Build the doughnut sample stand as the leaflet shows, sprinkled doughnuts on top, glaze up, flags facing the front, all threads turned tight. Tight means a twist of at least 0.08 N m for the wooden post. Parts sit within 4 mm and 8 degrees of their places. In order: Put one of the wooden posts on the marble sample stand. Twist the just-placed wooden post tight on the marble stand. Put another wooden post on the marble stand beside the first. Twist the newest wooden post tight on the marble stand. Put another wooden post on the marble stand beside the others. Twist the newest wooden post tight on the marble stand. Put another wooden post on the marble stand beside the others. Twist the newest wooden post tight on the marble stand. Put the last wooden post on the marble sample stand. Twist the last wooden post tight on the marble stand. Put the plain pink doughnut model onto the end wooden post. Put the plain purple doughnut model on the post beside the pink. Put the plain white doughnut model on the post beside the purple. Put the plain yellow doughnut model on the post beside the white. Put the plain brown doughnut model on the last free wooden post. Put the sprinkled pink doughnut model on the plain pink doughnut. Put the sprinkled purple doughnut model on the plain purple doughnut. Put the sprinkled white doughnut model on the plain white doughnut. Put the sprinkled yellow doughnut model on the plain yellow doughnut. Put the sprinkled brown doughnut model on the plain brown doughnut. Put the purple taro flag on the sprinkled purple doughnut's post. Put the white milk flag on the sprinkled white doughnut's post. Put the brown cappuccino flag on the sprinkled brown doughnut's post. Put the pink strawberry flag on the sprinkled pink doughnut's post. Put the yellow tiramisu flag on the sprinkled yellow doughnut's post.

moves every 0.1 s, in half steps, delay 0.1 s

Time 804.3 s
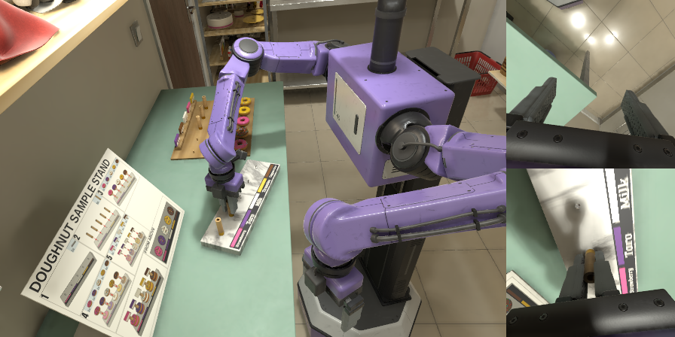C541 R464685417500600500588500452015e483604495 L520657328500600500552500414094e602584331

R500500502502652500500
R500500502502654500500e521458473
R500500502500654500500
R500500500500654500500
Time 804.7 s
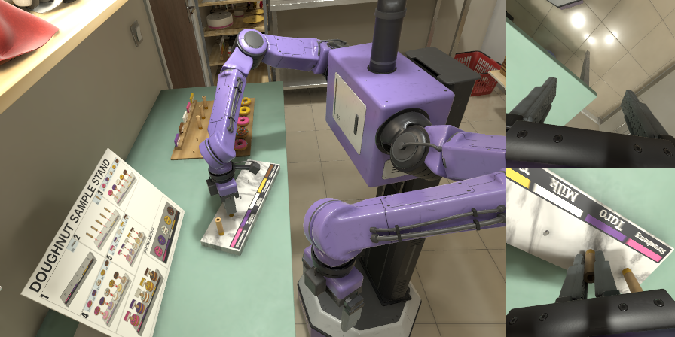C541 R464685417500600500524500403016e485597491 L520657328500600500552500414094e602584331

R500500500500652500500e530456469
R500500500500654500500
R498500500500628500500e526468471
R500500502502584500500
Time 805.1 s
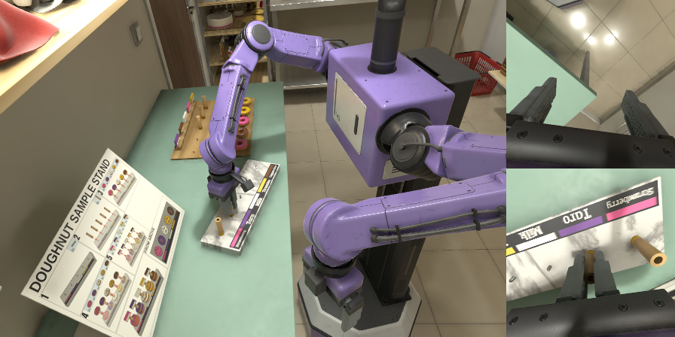C541 R464685417501600500444500417016e490590486 L520657328500600500552500414094e602584331

hold
hold
R500498502500504500500
hold
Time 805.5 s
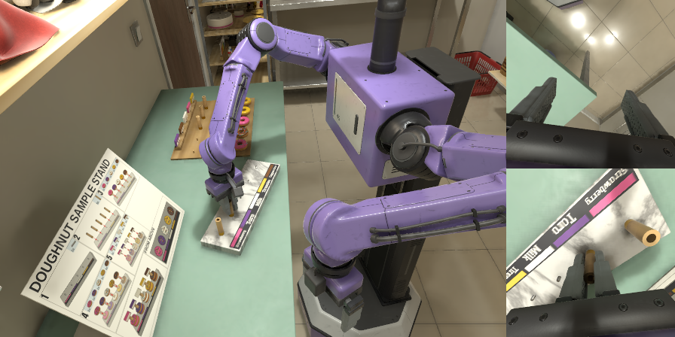C541 R464685417501600500424500435016e492587483 L520657328500600500552500414094e602584331

hold
R500498500500500500514
hold
hold
hold
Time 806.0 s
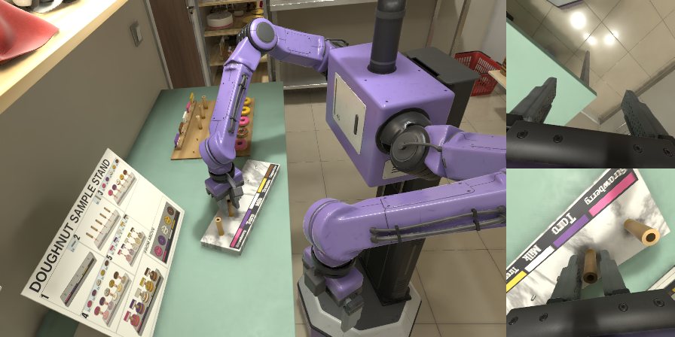C541 R464685417500600500424500435029e492587484 L520657328500600500552500414094e602584331

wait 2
R500476502
R501450504500500500506
R497418513500494502500e511462530
R492404528500482500500e507458550
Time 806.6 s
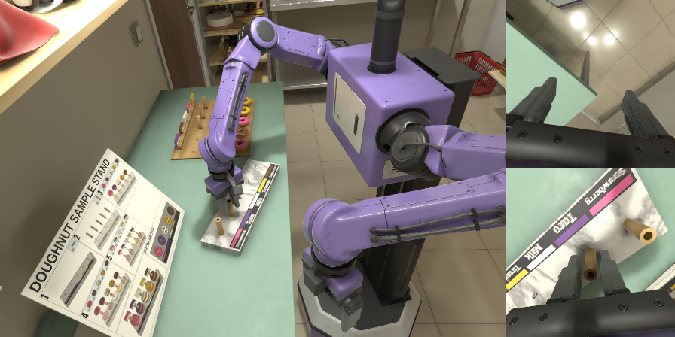C541 R464682417500600500424500435033e493586484 L520657328500600500552500414094e602584331

R479422560500446500500e491472580
R468452593500410500500e475492606
R458484622502382500500e465516629
R453500636502370500500e464532641
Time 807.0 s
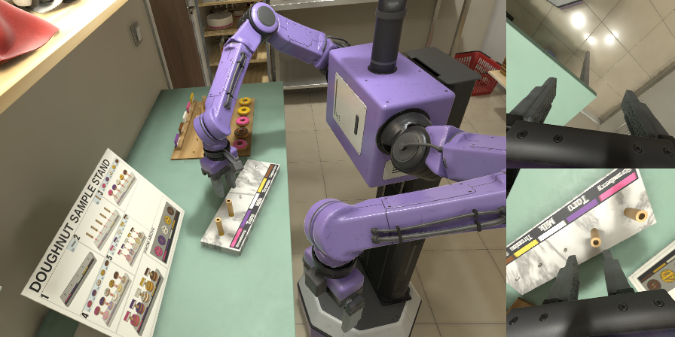C541 R462669424500600500440500420035e493580495 L520657328500600500552500414094e602584331

R450506642502366500500e473542643
R450506642500366500500e483548643
R451506644500364500500e492558639
R453506644502364500500e503560633
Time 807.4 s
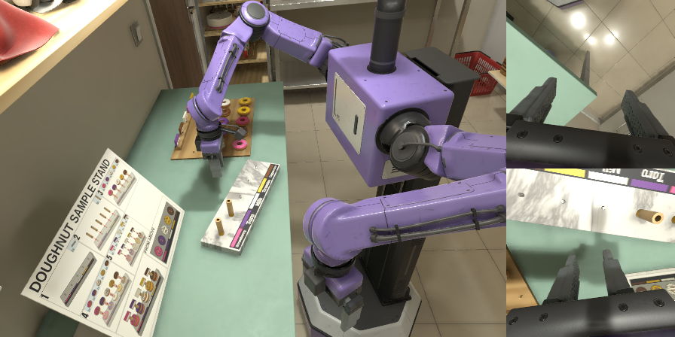C541 R454669445500600500507500400035e488586517 L520657328500600500552500414094e602584331

R451508644502364500500e514560626
R451508644502366500500e522560614
R451508644502366500500e528560606
R451508644502366502500e535560599
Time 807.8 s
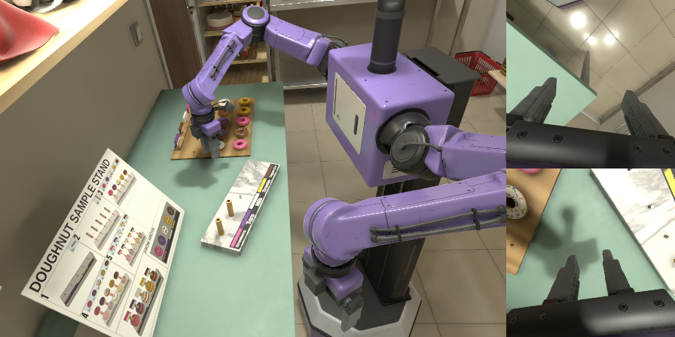C541 R447670468500600499573499431035e490595538 L520657328500600500552500414094e602584331

R451506644502364502500e536558586
R451508644502366502500
R451506644502366500500
R453508644502366500500
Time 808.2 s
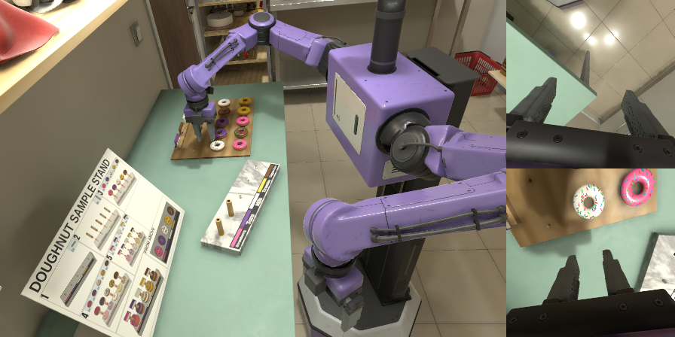C541 R440671491500600500600500498035e496605552 L520657328500600500552500414094e602584331

R453506644502364500500
R453506644500364500500e532540542
R453506644500364500500
R452506642500366500500
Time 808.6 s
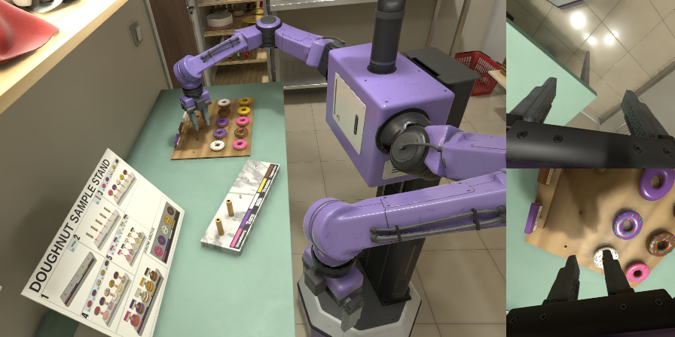C541 R433672513500600500575500566035e501610561 L520657328500600500552500414094e602584331

R457508629500374502500
R463512609500386502500
R472522578500420502500
R483532551500454502500
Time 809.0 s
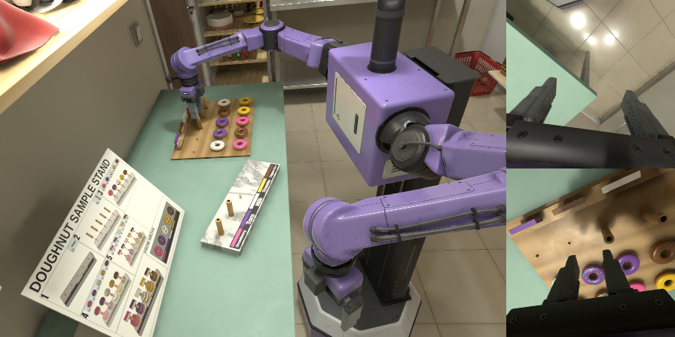C541 R426673534501600499516500599035e504615564 L520657328500600500552500414094e602583331

R491528525
R496518511
hold
hold
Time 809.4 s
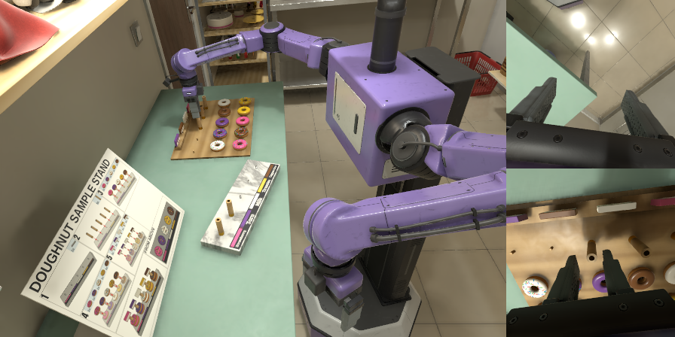C541 R424677541500600499495501600035e504616564 L520657328500600500552500414094e602583331

hold
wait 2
R500514500
R502528500
R502544500
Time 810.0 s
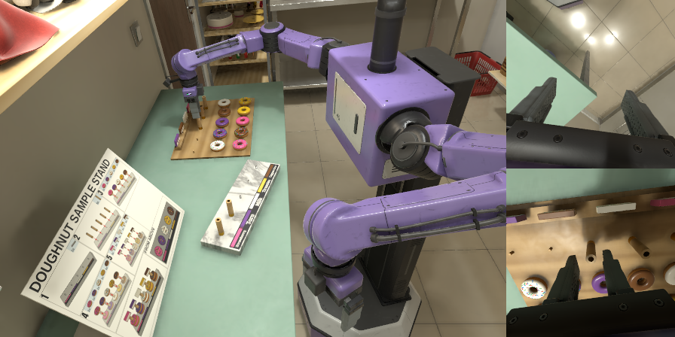C541 R424678541500600500496500600035e504616564 L520657328500600500552500414094e602583331

R502550500
R502548500502500500500
R502542500e496516499
R500526500e498514498
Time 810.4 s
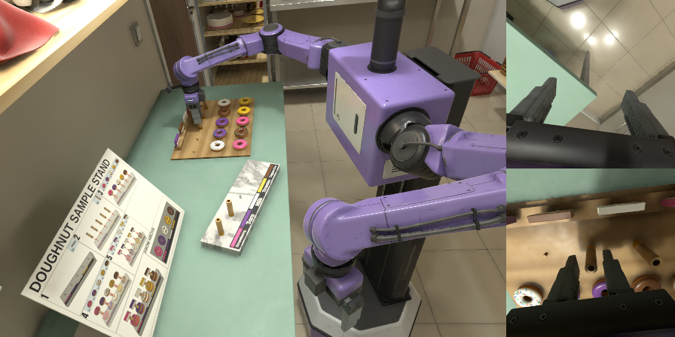C541 R424685541500600500496500600035e504618564 L520657328500600500552500414094e602583331

R500514500
hold
R500500500500500500474
hold
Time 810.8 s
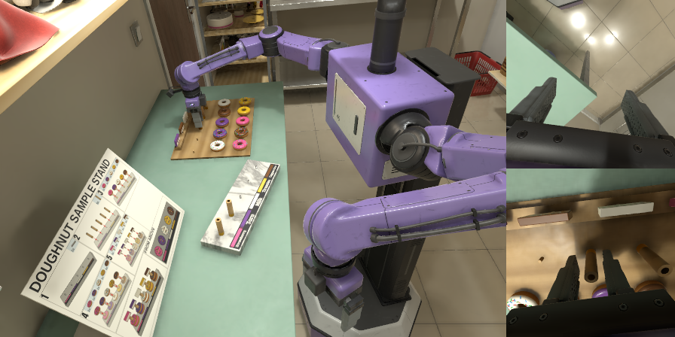C541 R424689541500600500496500600035e504620563 L520657328500600500552500414094e602584331

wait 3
R500500500500500500494
hold
hold
R500476500
R503450495500498500500
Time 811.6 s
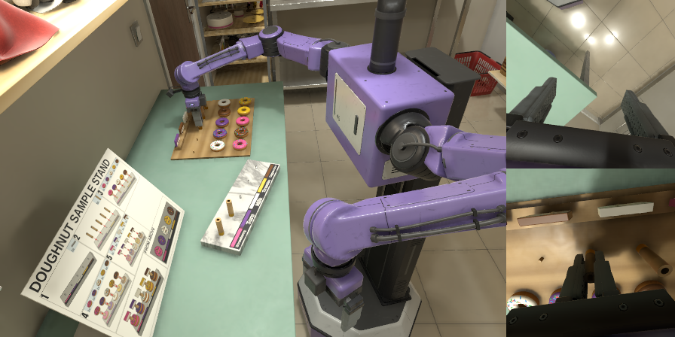C541 R424689541500600500496500600015e504620563 L520657328500600500552500414094e602584331

R512426473498488500500
R528422442498474500500
R543442408500458500500
R554468383500448500500
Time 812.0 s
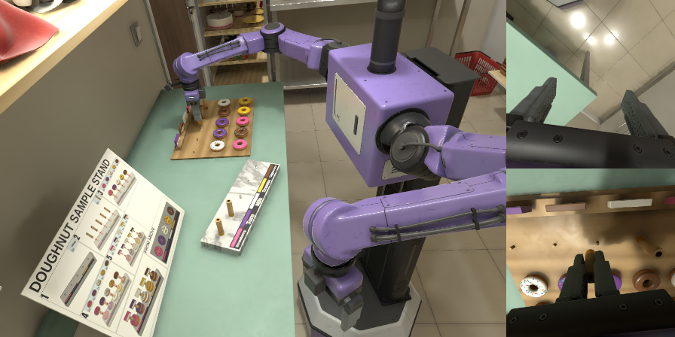C541 R426678536499600500488500599015e505617564 L520657328500600500552500414094e602584331

R560488367500440498500e490500492
R563498361500438498500
R564500358500436498500
R564502358500438498500
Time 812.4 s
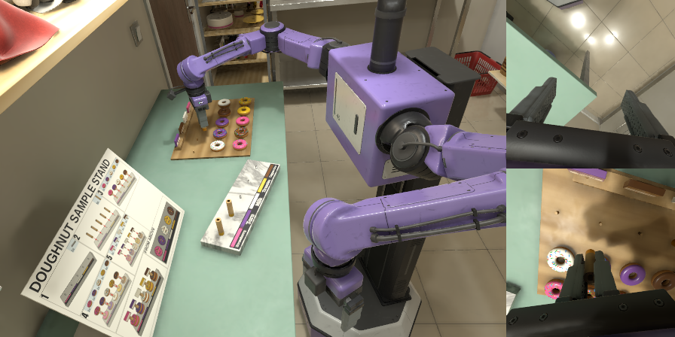C541 R435675516500600500458500591015e504616564 L520657328500600500552500414094e602584331

R564500358500436498500
R565500360500438500500e459496454
R565500360500436500500e455502447
R565500360498438500500
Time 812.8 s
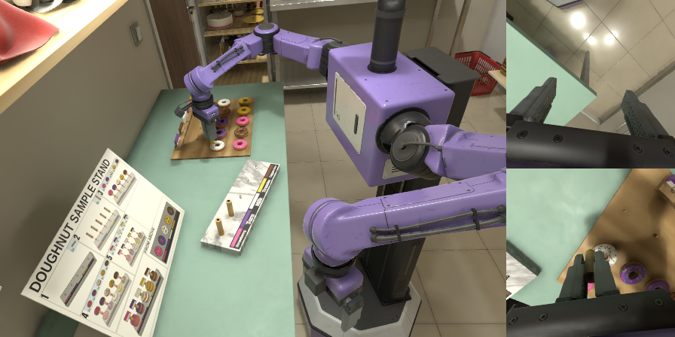C541 R444675493500600501429499571015e499615558 L520657328500600500552500414094e602583331

R563500361498438498500
R563500361498438498500
R563500361500436500500e449504411
R565500360500436500500
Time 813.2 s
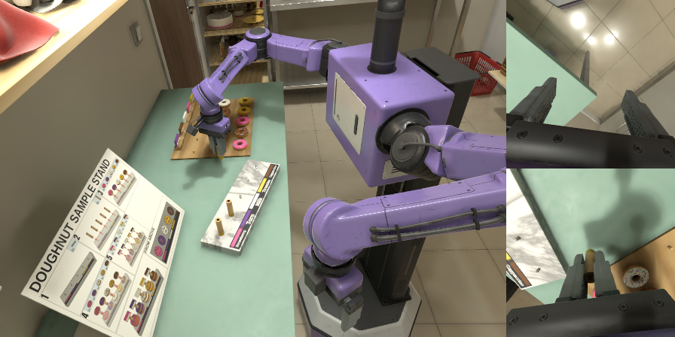C541 R454676471500600500410500543015e491615548 L520657328500600500552500414094e602584331

R565500360498436500500
R563500361498438500500
R560502367498438500500e469510392
R555506381500442500500e477514399
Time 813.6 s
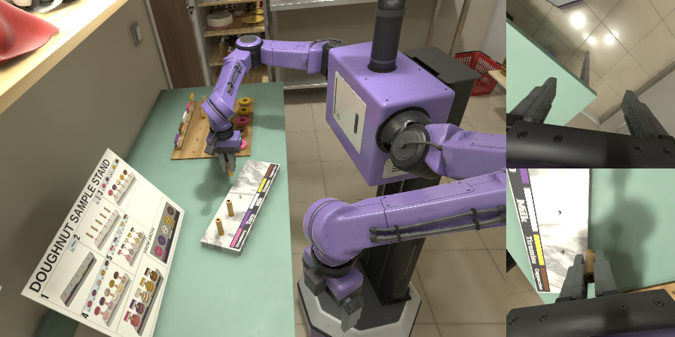C541 R464676449500600501400500509015e483615532 L520657328500600500552500414094e602583331

R541520411498458500500e484526422
R526528443498476500500
R512528473
hold
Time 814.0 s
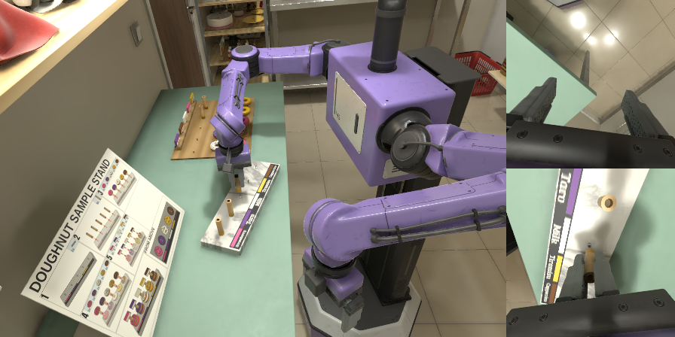C541 R470678434500600500401500487015e480618518 L520657328500600500552500414094e602583331

hold
hold
hold
R500506498500496500500
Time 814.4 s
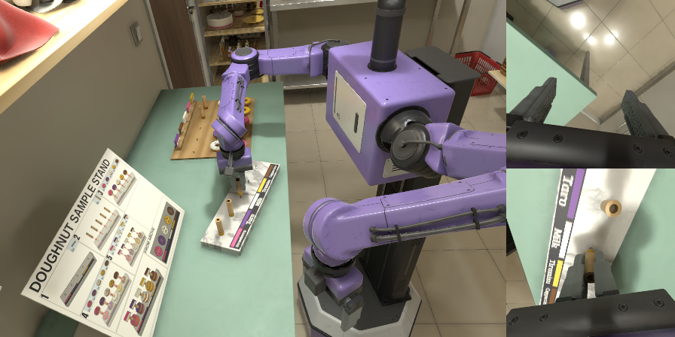C541 R470680434500600500401500486015e480619517 L520657328500600500552500414094e601583330

R498512498500490500500
R498516498
R498518500
R500516500
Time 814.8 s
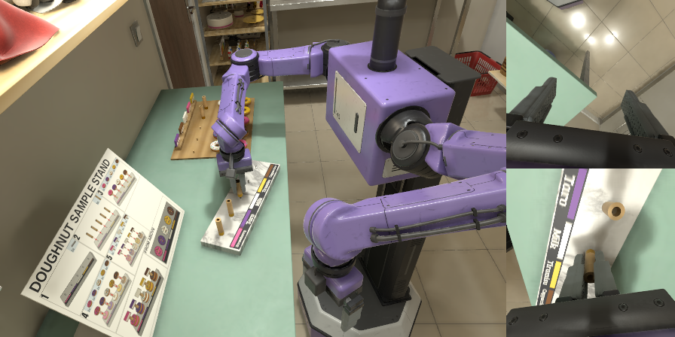C541 R470682434500600500402500482015e480620517 L520657328500600500552500414094e601583330

R500516500
hold
R500506500
hold
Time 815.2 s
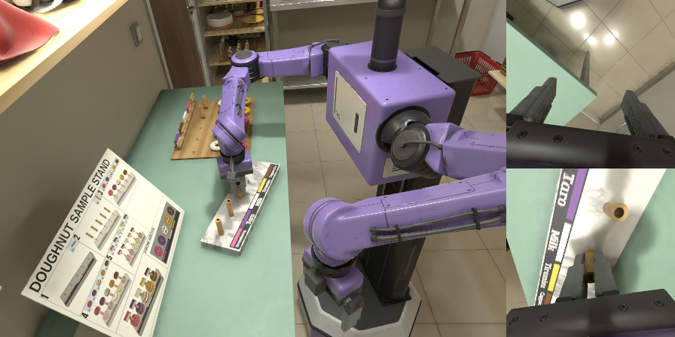C541 R470684434500600500402500482015e480621517 L520657328500600500552500414094e601583330

hold
R500504500500546500500
R500504500500592500500e499482496
R500504500500632500500
R500504500500646498500
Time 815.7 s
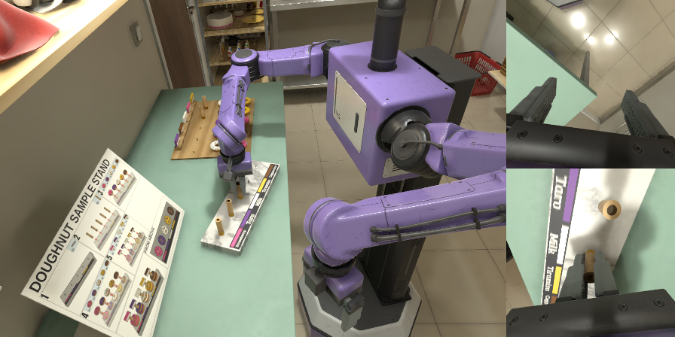C541 R470684434500600500400500499015e480620516 L520657328500600500552500414094e601583330

R500504500500650500500e501460494
R500504500500652500500
R500504500500652500500e502462491
R500504500500652500500
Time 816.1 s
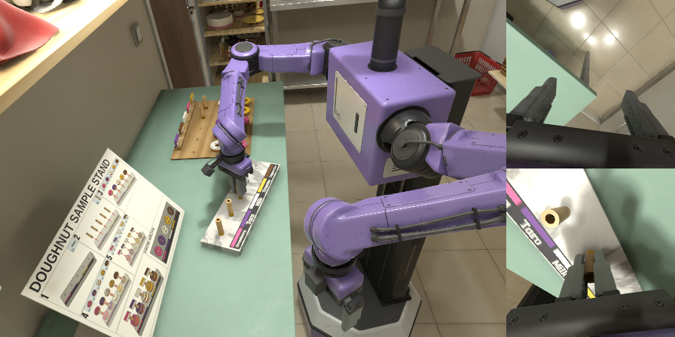C541 R470684434500600500429500571015e480614516 L520657328500600500552500414094e601583330

R500504500500652500500e505456485
R500504500500652498500
R500504500500652498500e507458484
R500502500500652498500
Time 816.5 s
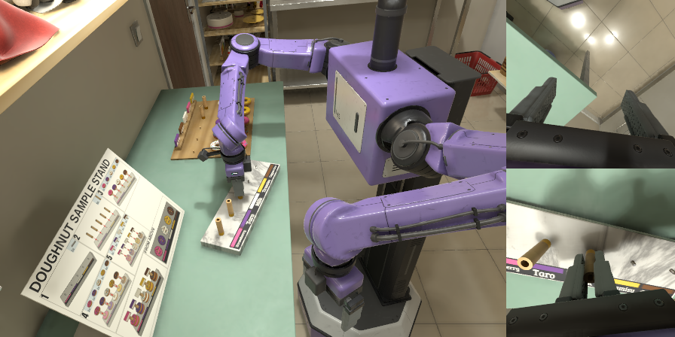C541 R470684434500600500504500600015e481607514 L520657328500600500552500414094e601583330

R500502500502652500500e510456479
R500502500500652500500
R500502500502650500500
R500502500500650500500e517450474
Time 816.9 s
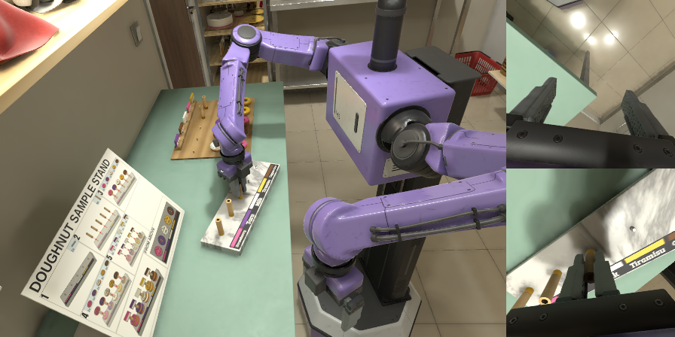C541 R470684434500600500576500565015e482599511 L520657328500600500552500414094e601583330

R500502500500650500500
R500502500500650500500e520452471
R500502500500650500500
R500502500500652500500e525452464
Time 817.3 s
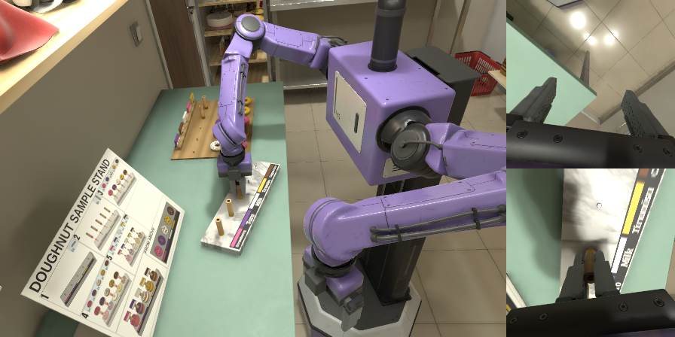C541 R470684434500600500599500488015e485591507 L520657328500600500552500414094e601583330

R500502500502652500500
R500502500502650500500
R500502500500650500500e535454453
R500502500500650500500
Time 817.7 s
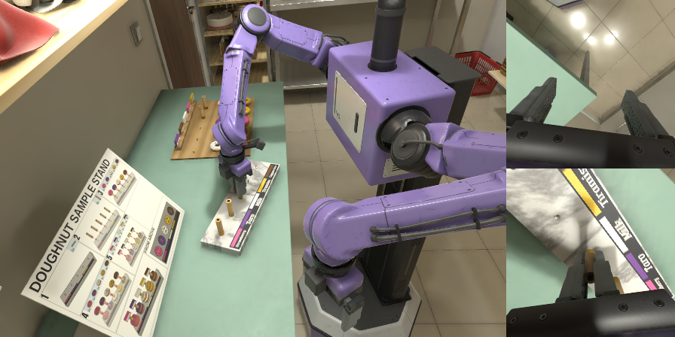C541 R470684434500600500559500419015e489583501 L520657328500600500552500414094e601583330

R500502500500650500500
R500502500500650500500e543462447
R500502500500650500500
R500502500500644500500
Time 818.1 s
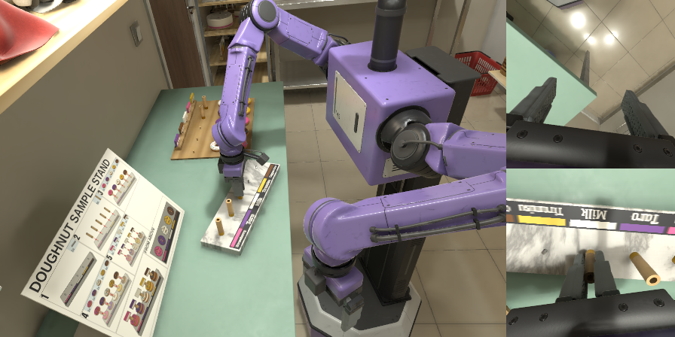C541 R470684434500600500481500402015e495576493 L520657328500600500552500414094e601583330

R500502500500604500500e532480462
R500502500502560502500
hold
hold
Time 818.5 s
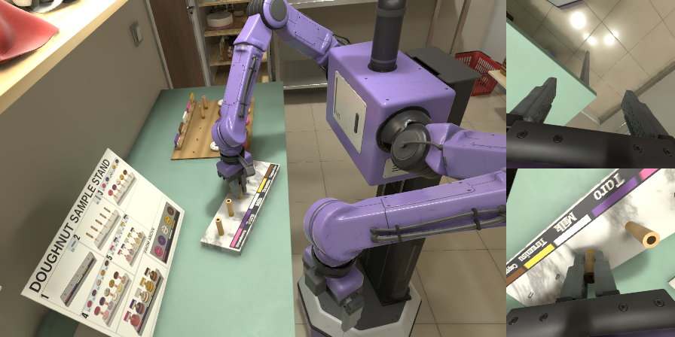C541 R470684434500600500426500433015e501572487 L520657328500600500552500414094e601583330

R500502500500500500500
hold
R500502500500498500510
R500502500500498500508
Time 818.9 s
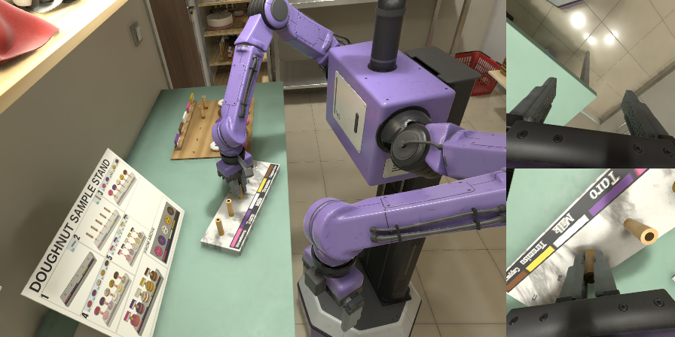C541 R470684434500600500423500436015e501572486 L520657328500600500552500414094e602583330

hold
hold
R500498500500474500500
R500498500500430500500
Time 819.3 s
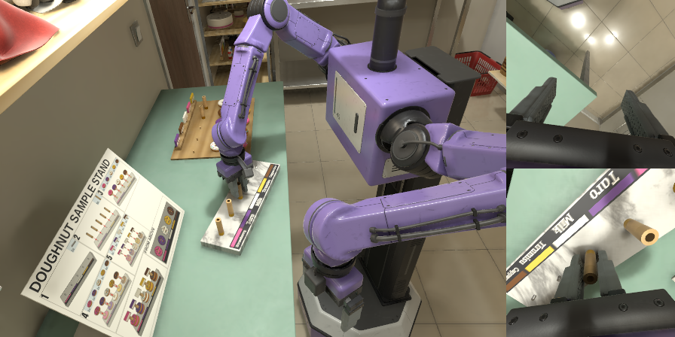C541 R470684434500600500424500435023e501572486 L520657328500600500552500414094e602583330

R500498500500386500500e461524544
R500500500500360500500
R498500502500350500500
R498500500500348500500e455544553
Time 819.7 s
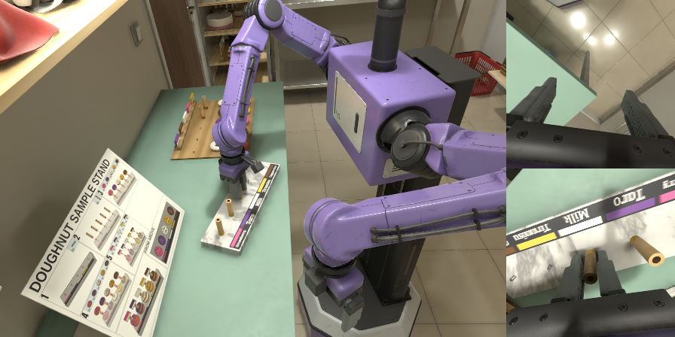C541 R470684433500600500462500407023e497575491 L520657328500600500552500414094e602583330

R500500500500348500500
R500500500500348500500e458552550
R500500500500348500500
R498500500500348500500e467554544
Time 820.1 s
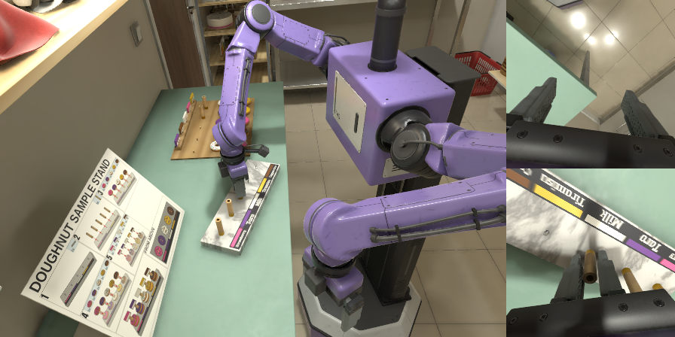C541 R470684433500600500543500410023e490581499 L520657328500600500552500414094e602583330

R500500500500348500500
R500500500500348500500e473556537
R500500500500346500500
R500500500500346500500e478554532
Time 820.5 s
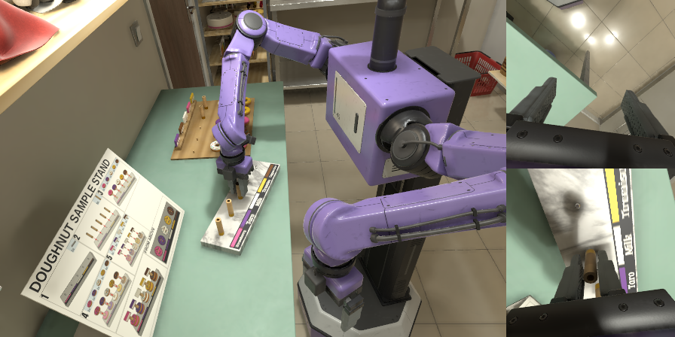C541 R470684433500600500596500472023e485590506 L520657328500600500552500414094e602583330

R500500500500348500500
R500500500500348500500e483554524
R500500502500348500500
R500500500500346500500e487556523
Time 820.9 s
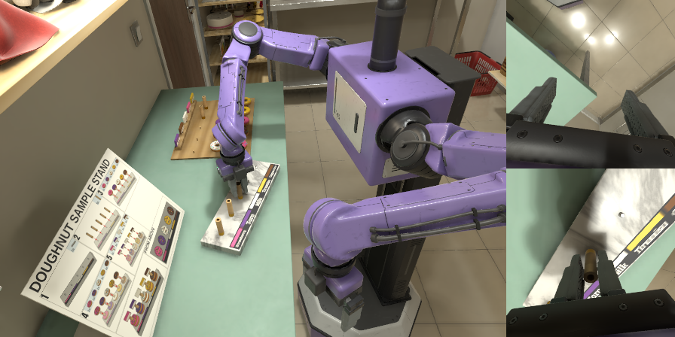C541 R470684433500600500585500552023e482598510 L520657328500600500552500414094e602583330

R500500500500346500500
R500500500500346500500
R498500500500348500500e494546518
R500500500500348500500
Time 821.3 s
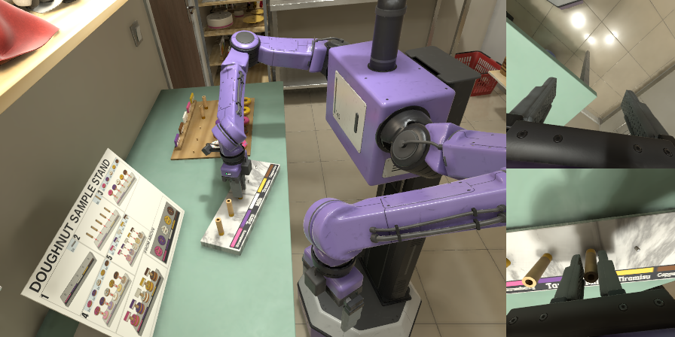C541 R470684433500600500518500598023e481606513 L520657328500600500552500414094e602583330

R500500500500372500500
R500500502500416500500e498528509
hold
hold
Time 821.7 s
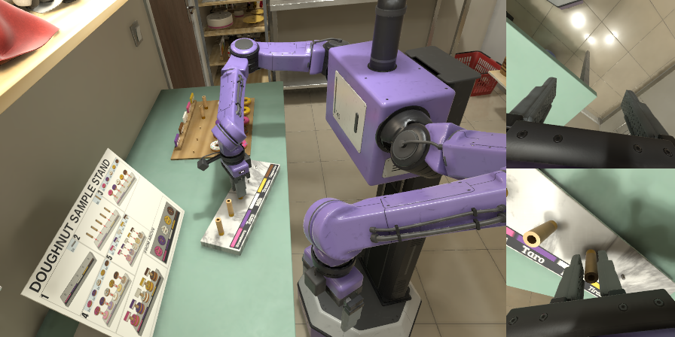C541 R470684434500600500448500585023e480612515 L520657328500600500552500414094e601583330

R500500500498498500486
hold
hold
hold
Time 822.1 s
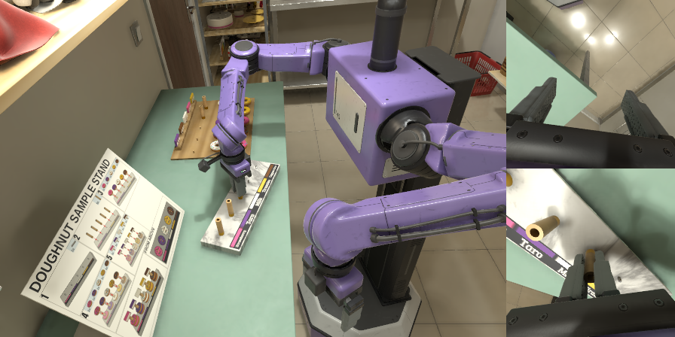C541 R470684434500600500443500582015e480613516 L520657328500600500552500414094e601583330

R500500500500526500494
R500500500500570500500
R500500500500612500500e504464489
R500500500500640500500
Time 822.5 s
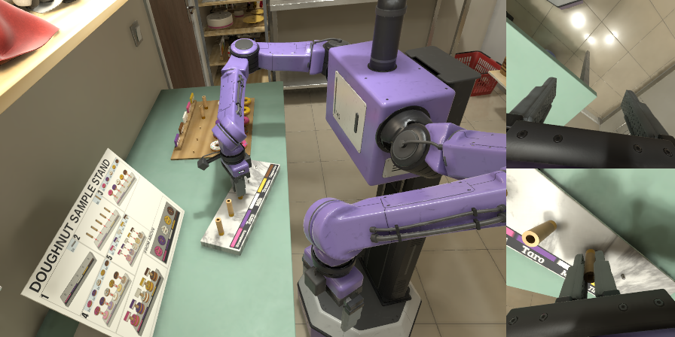C541 R470684434500600500460500592015e480612515 L520657328500600500552500414094e601583330

R500500500500650500500e505460487
R500500500500652500500
R500500500500652500500
R500500500500652500500e510454479
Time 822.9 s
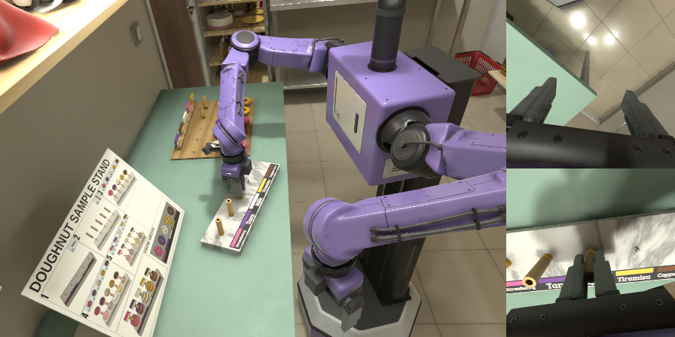C541 R470684434500600500538500592015e481605514 L520657328500600500552500414094e602583330

R500500500500654500500
R500500500502654500500
R500500500500654500500e517450474
R500500500500654500500
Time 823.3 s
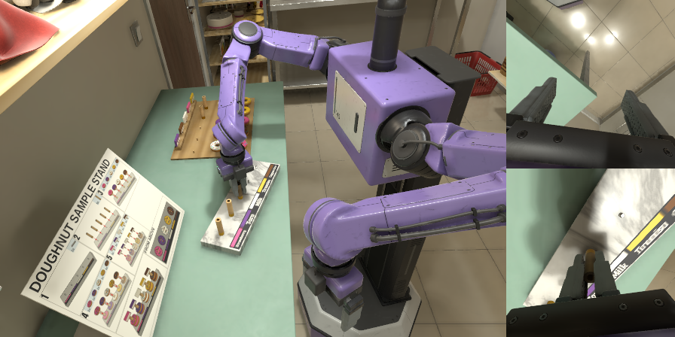C541 R470684434500600500594500534015e483597510 L520657328500600500552500414094e601583330

R500500500500654500500
R500502500500652500500e523450466
R500502500500652500500
R500502500500652500500
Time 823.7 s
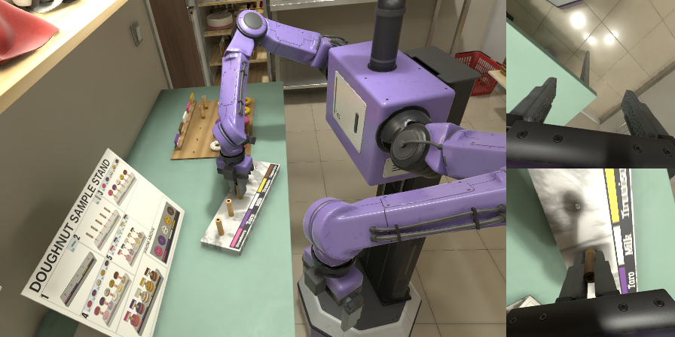C541 R470684434500600500588500452015e486588505 L520657328500600500552500414094e601583330

R500502500500654500500e533452458
R500502500500654500500
R500502500500654500500
R500502500500652500500e542458450
